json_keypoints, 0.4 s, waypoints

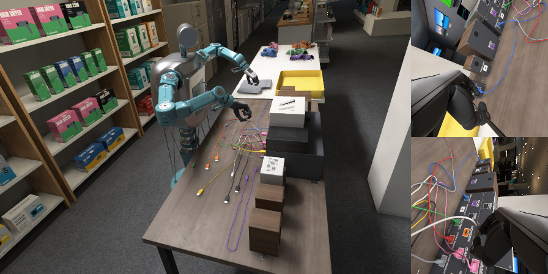R 510 -263 209, 54 -31 -78, 49 87 -1, 1, tips 19 35 107, 19 57 109, 7 45 63. L 430 372 163, 13 24 -96, -89 46 0, 9, tips 18 -30 106, 18 -64 108, 7 -43 74. Base. Camera 743 -1378 830, -34 78 -52, 94 33 -12
{"right": {"points": [444.7, -225.4, 302.8, 504.8, -271.8, 209.2, 515.1, -253.5, 209.1], "thumb": [19.0, 34.6, 106.9], "index": [18.7, 56.6, 108.6], "middle": [6.7, 44.7, 63.2]}, "left": {"points": [414.2, 342.7, 278.2, 416.8, 378.7, 162.8, 442.4, 365.5, 162.9], "thumb": [17.7, -29.8, 106.2], "index": [17.6, -64.1, 107.7], "middle": [6.6, -43.1, 74.3]}, "base": [0.0, 0.0, 0.000]}

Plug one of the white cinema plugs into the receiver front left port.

{"right": {"points": [460.9, -147.1, 283.0, 531.5, -174.7, 189.4, 536.3, -155.3, 189.4], "thumb": [22.0, 62.1, 85.6], "index": [24.9, 30.3, 86.1], "middle": [6.7, 44.7, 63.1]}, "left": {"points": [414.0, 343.0, 278.2, 416.6, 378.9, 162.8, 442.2, 365.7, 162.9], "thumb": [17.6, -29.7, 106.1], "index": [17.3, -64.4, 107.6], "middle": [6.6, -43.5, 74.4]}, "base": [-0.1, 0.0, 0.000]}
